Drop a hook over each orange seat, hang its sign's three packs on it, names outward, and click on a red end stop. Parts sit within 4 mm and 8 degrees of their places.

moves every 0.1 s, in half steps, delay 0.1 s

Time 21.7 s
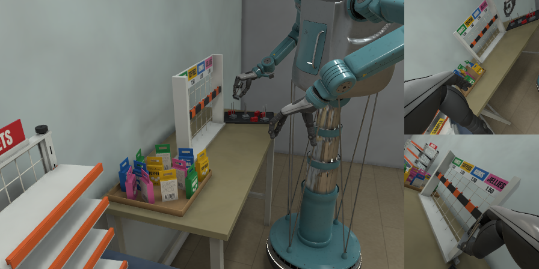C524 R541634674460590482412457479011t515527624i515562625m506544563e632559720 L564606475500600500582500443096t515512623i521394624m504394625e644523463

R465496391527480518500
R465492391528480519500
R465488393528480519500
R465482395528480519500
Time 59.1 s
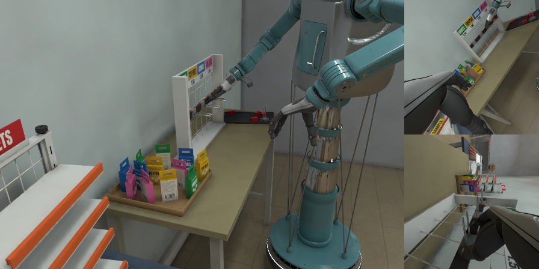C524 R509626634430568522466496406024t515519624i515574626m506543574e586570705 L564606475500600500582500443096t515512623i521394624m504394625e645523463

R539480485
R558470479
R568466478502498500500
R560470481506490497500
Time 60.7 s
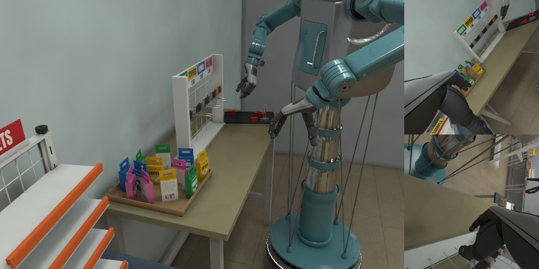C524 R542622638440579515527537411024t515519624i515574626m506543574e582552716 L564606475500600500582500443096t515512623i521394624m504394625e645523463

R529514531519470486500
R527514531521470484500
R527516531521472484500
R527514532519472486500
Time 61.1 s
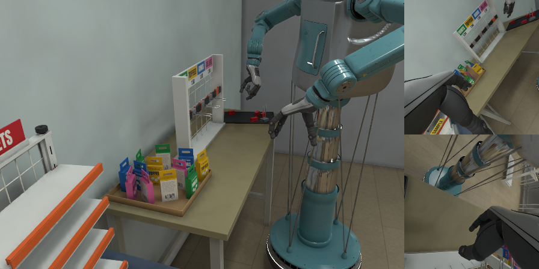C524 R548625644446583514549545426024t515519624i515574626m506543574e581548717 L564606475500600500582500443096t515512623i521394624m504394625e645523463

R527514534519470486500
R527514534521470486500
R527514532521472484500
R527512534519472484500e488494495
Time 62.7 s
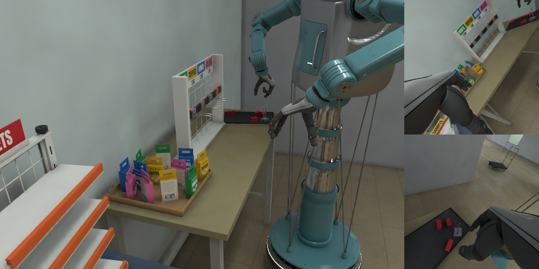C524 R572635674467590528594528520024t515519624i515574626m506543574e575550712 L564606475500600500582500443096t515512623i521394624m504394625e645523463

R523516532519470484500
R519520530519470484500
R518522528518470483500
R514526521517472485500
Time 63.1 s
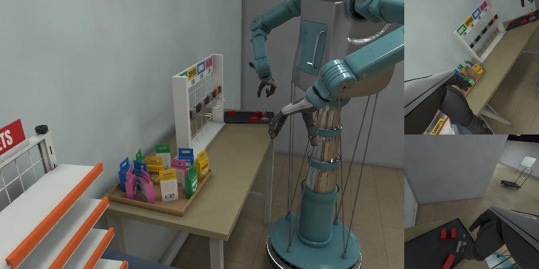C524 R577639681471590533589513543024t515519624i515574626m506543574e574554709 L564606475500600500582500443096t515512623i521394624m504394625e645523463

R513530517517474485500
R507528511513478487500
R504522504511484491500
R502512500
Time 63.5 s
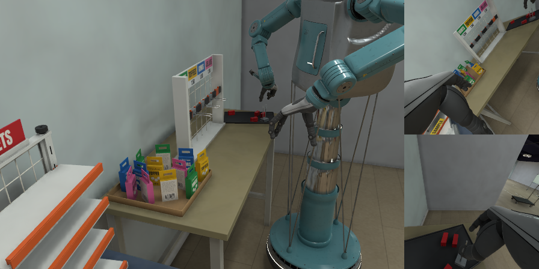C524 R579645685474589538581499559024t515519624i515574626m506543574e572560704 L564606475500600500582500443096t515512623i521394624m504394625e645523463

R502504500502496498500
hold
hold
R498520500
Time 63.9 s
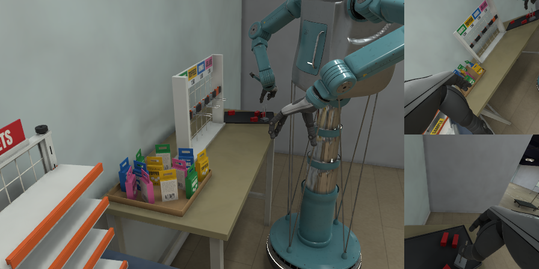C524 R580646685474588539579496562024t515519624i515574626m506543574e572562701 L564606475500600500582500443096t515512623i521394624m504394625e645523463

R498542500
R500562500500502500500
R500572500
R500572500
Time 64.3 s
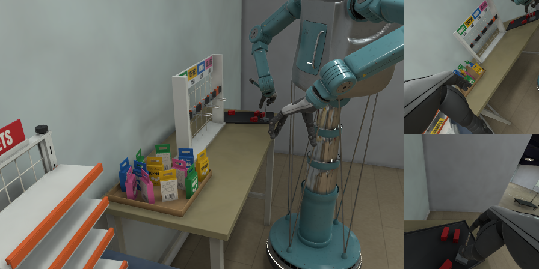C524 R579656685474588540579496561024t515519624i515574626m506543574e572565698 L564606475500600500582500443096t515512623i521394624m504394625e645523463

R500564498t500503500i500497500
R500552498t500504499i500496499
R500538500t500502500i500498500
R500520500t500503499i500496499
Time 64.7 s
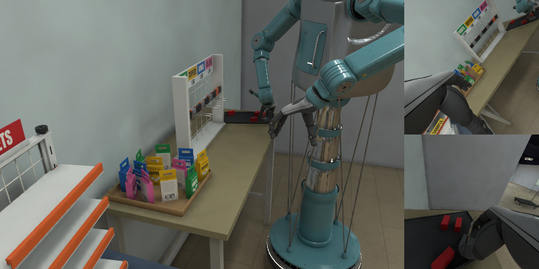C524 R579669685474588540579496561020t515522624i515571625m506543574e574573691 L564606475500600500582500443096t515512623i521394624m504394625e645523463

Rt500507499i500493499m500500497
Rt500500501i500501500m499500500
Rt500498501m500500501
Rt500498501i500502501
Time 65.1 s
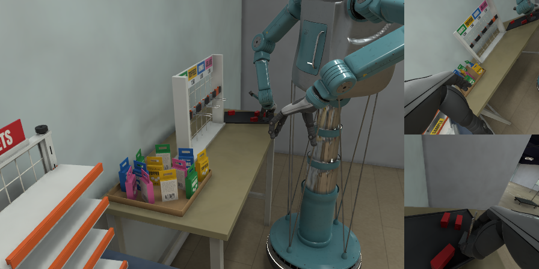C524 R579670685474588539579496561016t516525624i516568625m506543573e575574689 L564606475500600500582500443096t515512623i521394624m504394625e645523463

Rt500505500i500496500
hold
Rt500506500i500495500
Rt500501500i499500500
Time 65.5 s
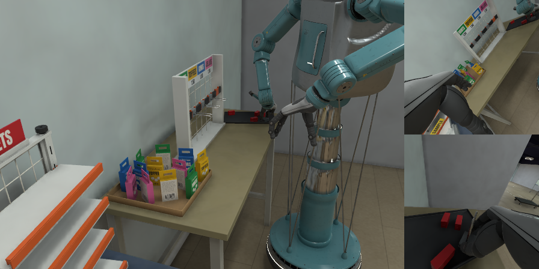C524 R579670685474588539579496561013t516527625i516567625m507543574e575574690 L564606475500600500582500443096t515512623i521394624m504394625e645523463

Rt500504499i500496499m500500499
Rt500507498i501493498m500500497
hold
Rt500507498i501492498m500500497
Rm500500497
Rm500500497
Rt500507498i501492498m500500497
R500486500m500500497
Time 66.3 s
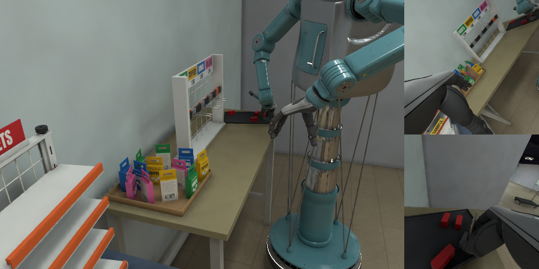C524 R579670685474588539579496561010t516530624i516566625m507544569e575574690 L564606475500600500582500443096t515512623i521394624m504394625e645523463

R500466500i501491498m500500497
R500444500495504506500m500500497e487462537
R500426498491512511500t500508498m500500497
R496426496484520517500t500510498i501490498
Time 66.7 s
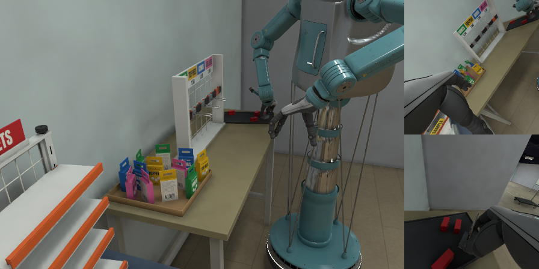C524 R579664685473588538580498560010t516530624i515565625m507544566e573570694 L564606475500600500582500443096t515512623i521394624m504394625e645523463

R493440491482524519500t501511497i502489497m500501498
R489456487480526520500i502488497
R485468485480526520500t501511497
R483476482480526520500t501512497i501487496
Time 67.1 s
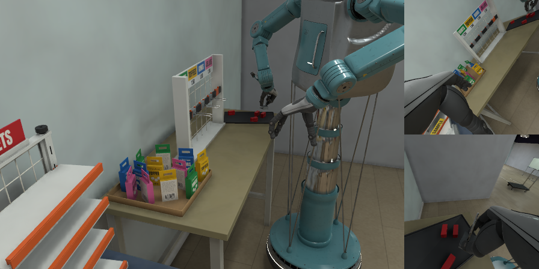C524 R578650683467589532588516545009t516530624i516565625m507544563e575559706 L564606475500600500582500443096t515512623i521394624m504394625e645523463

R480482478478526520500
R474484476478526518500
R470486475478526518500
R468484475478528518500
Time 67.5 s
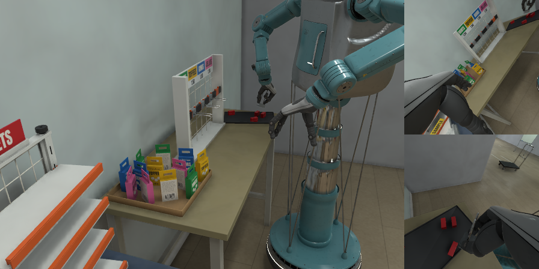C524 R573646678460588525591535524009t516530624i515565625m507545563e577554712 L564606475500600500582500443096t515512623i521394624m504394625e644523463

R464484473478528518500
R462482473476526518500
R460478472476526518500
R458476472476526518500
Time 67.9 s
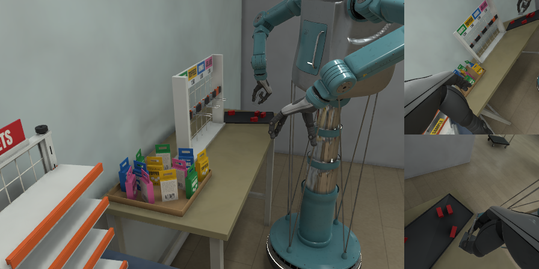C524 R565643672452586520587549499009t516530624i515565625m507545563e580550715 L564606475500600500582500443096t515512623i521394624m504394625e645523463

R456474472476526518500
R456470472476526518500
R456468474476526518500
R456468476476526518500
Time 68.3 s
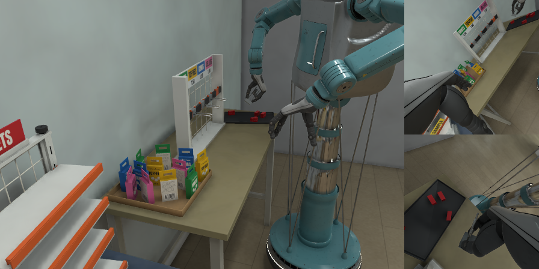C524 R556637666445582516578557474009t516530624i515565625m507545563e582546718 L564606475500600500582500443096t515512623i521394624m504394625e645523463

R458466476476524518500
R462466481476524518500
R463466483476526518500
R465466483474526518500
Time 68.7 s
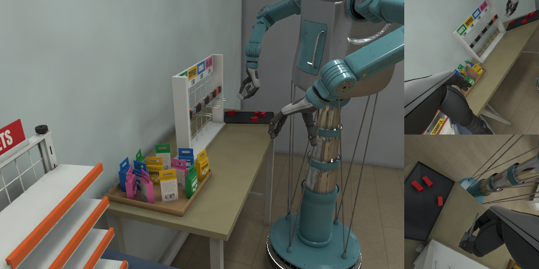C524 R547630661437577513563560450009t516530624i515565625m507545563e584543721 L564606475500600500582500443096t515512623i521394624m504394625e645523463

R467468485474524518500
R471470489477524516500
R473470490476524518500
R475474492474526518500
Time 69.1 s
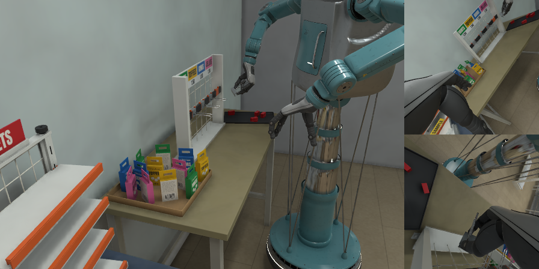C524 R539623658430571512544556429009t516530624i515565625m507545563e587540723 L564606475500600500582500443096t515512623i521394624m504394625e645523463

R477476492474526518500
R476478494476524518500
R478480496476524518500
R480484498474524518500
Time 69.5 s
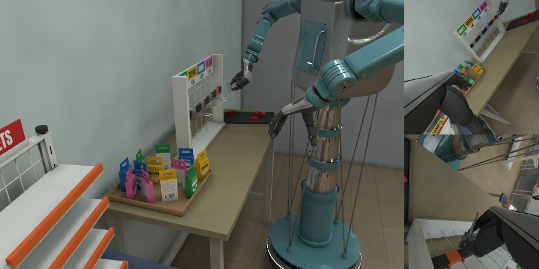C524 R534617656424563514523546414009t516530624i515565625m507545563e591539725 L564606475500600500582500443096t515512623i521394624m504394625e645523463

R480486500474524518500
R480488502476524520500
R480492500476524520500
R480496502474526520500
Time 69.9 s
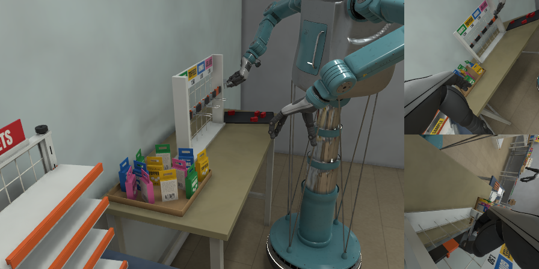C524 R529614657419556517501531405009t516530624i515565625m507545563e594541726 L564606475500600500582500443096t515512623i521394624m504394625e645523463

R478498504474526520500
R475500506476524520500
R475504506476522518500
R479506506481520516500e507532489
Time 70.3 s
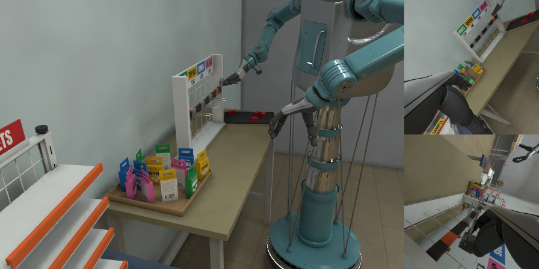C524 R524613658415548523480512403009t516530624i515565625m507545563e597547725 L564606475500600500582500443096t515512623i521394624m504394625e645523463

R484504505485516513500
R488502503491508509500
hold
hold
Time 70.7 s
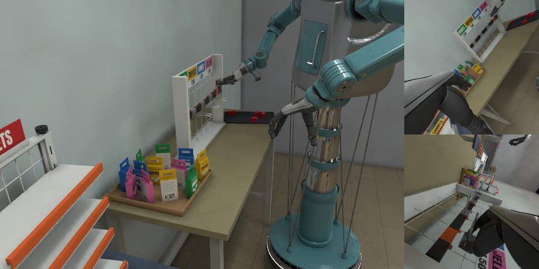C524 R520614659414542527469498405009t516530624i515565625m507545563e599553722 L564606475500600500582500443096t515512623i521394624m504394625e644523463

R502500500500500500500
hold
R498502500500500498500
R492512501503500494500
R488520503505502492500
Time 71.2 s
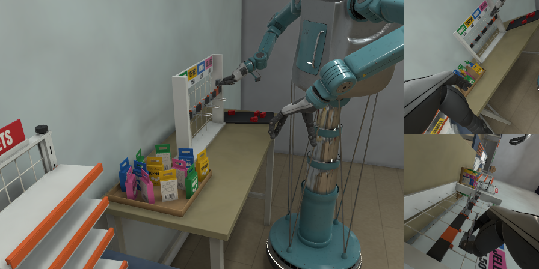C524 R520614659414543527469498405009t516530624i515565625m507545563e599553722 L564606475500600500582500443096t515512623i521394624m504394625e644523463

R492522503
R498520502500500498500
R502522500
R500524500
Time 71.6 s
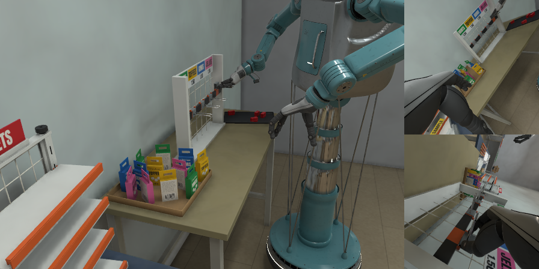C524 R519619660415545529468501405009t516530624i515565625m507545563e598555721 L564606475500600500582500443096t515512623i521394624m504394625e644523463

R500526500
R500522500t499512497
R500518500
R500514500
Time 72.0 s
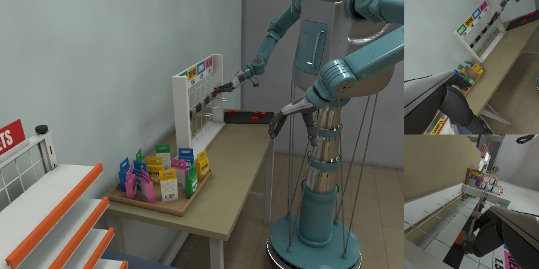C524 R519624660415545528469501405009t516530624i515565625m507545563e598559719 L564606475500600500582500443096t515512623i521394624m504394625e644523463

R500508500
hold
hold
Rt500508498i502491498
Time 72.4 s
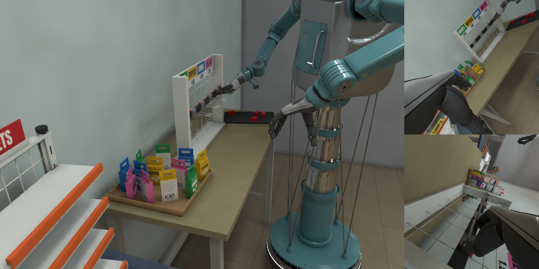C524 R519626660415545528469501405009t516530624i515565625m507545563e599560719 L564606475500600500582500443096t515512623i521394624m504394625e644523463

Rt500502500i500498500
Rt500499500i500501500
Rt500498500i500501500
Rt500498500i500502500
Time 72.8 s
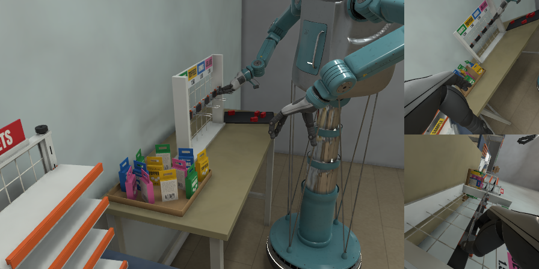C524 R519626660415545528469501405011t516529625i515566626m507545563e599560719 L564606475500600500582500443096t515512623i521394624m504394625e644523463

Rt500498500i500502500
Rt500492500i500507500m500499503
Ri500506500m500500506
Rt499494500m500500506
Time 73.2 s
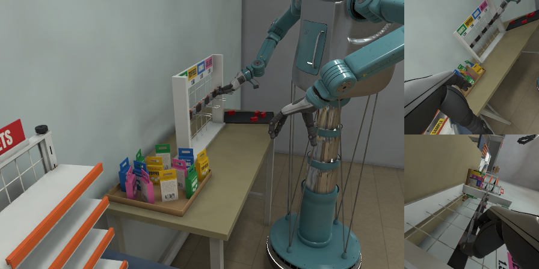C524 R519626660415545529469501405018t516524625i515571626m507544564e599560719 L564606475500600500582500443096t515512623i521394624m504394625e644523463

Rt499497500m500500506
Rm499500505
Rm499499504
Rt499499500m500500503
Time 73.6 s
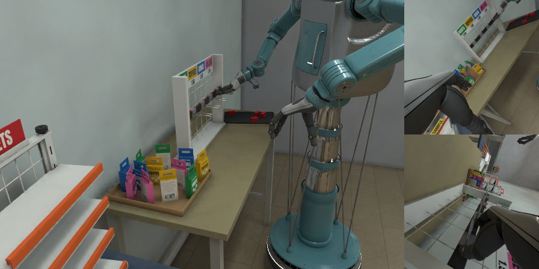C524 R519626660415545529469501405023t515520624i515574626m506544572e599560719 L564606475500600500582500443096t515512623i521394624m504394625e644523463

hold
Rt499499500m500500501
hold
Rt499498500
R504498498
R519490494
R537482487t501500500
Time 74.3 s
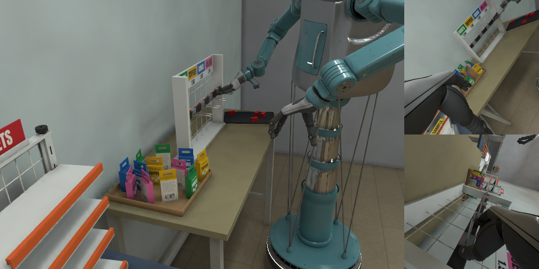C524 R519625659415545529468501405025t515519624i515574626m506543574e599560719 L564606475500600500582500443096t515512623i521394624m504394625e644523463

R554472481t501501500
R566466478
R574460482494500495500t500501500
R568458500489500491500
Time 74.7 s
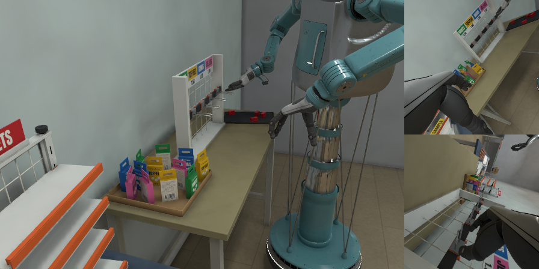C524 R532619655416546528469501405024t515519624i515574626m506543574e601557721 L564606475500600500582500443096t515512623i521394624m504394625e644523463

R545458538485500485500
R516462574484502477500
R488466589484506473500
R470472594488508473500
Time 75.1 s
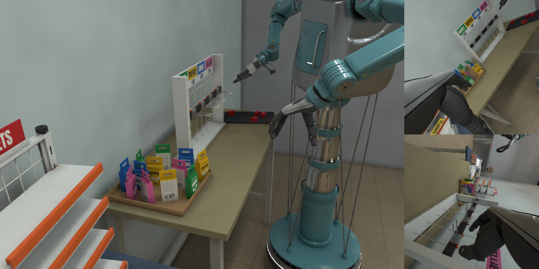C524 R540611665423560523467495406024t515520624i515574626m506543574e602539729 L564606475500600500582500443096t515512623i521394624m504394625e644523463

R458476593490510471500
R456480589493510469500
R457486579490510471500
R460492563490510473500
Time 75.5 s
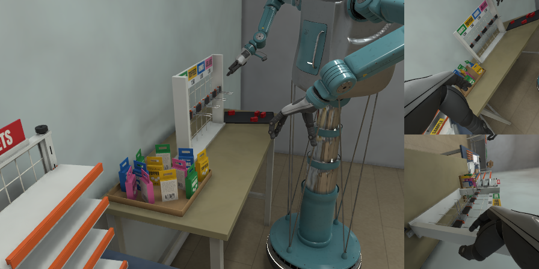C524 R532607684439576523460496408024t515520624i515574626m506543574e600516730 L564606475500600500582500443096t515512623i521394624m504394625e644523463

R474496540492508479500
R486496521493506485500
hold
R500500502498500498500
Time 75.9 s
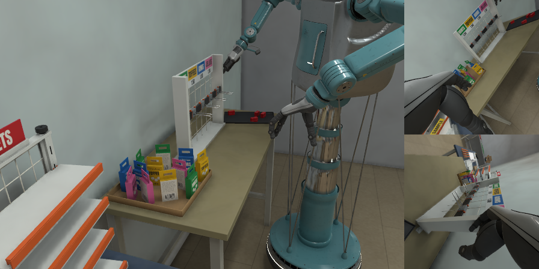C524 R527606691452585521455497411024t515520624i515574626m506543574e600512730 L564606475500600500582500443096t515512623i521394624m504394625e644523463

hold
hold
hold
B500501499
B500504494
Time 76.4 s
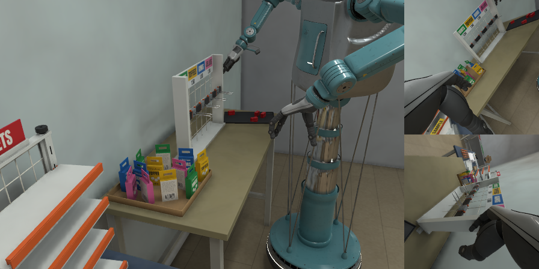C524 R527606691452585521455497411024t515520624i515574626m506543574e601512730 L564606475500600500582500443096t515512623i521394624m504394625e644523463

B500509485
R500500498 B500515475
B500521466
B501527458
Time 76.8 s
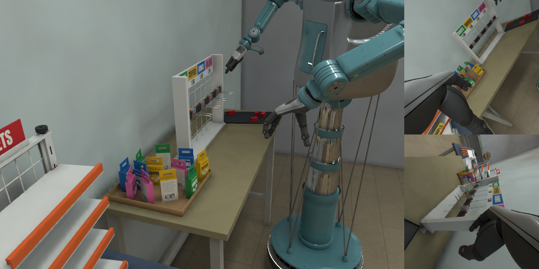C524 R533607693453585523450496413024t515520624i515574626m506543574e607512728 L558606474500600500579500438096t515512623i521394624m504394625e639523459

B502532450
B502536443
B502539436
B502543431
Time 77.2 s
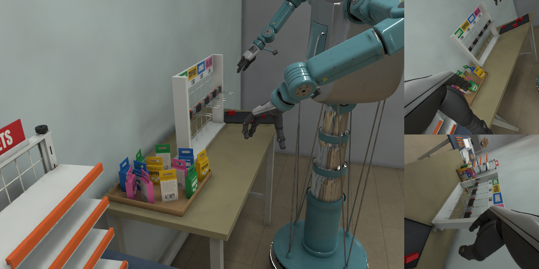C524 R551607693457585530437496422024t515520624i515574626m506543574e627512717 L541606473500600500568500427096t515512623i521394624m504394625e620523446

B503546427
B504548423
B504549421
B504550419
